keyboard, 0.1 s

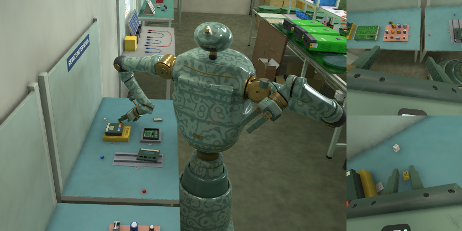R -270 996 1804, -77 56 31, 37 0 93, 26. L 289 574 1025, -72 67 -16, 6 30 95, 110. Base. Camera 1774, 2 47 88, 100 -5 0

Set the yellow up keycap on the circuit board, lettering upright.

R> a1 f3
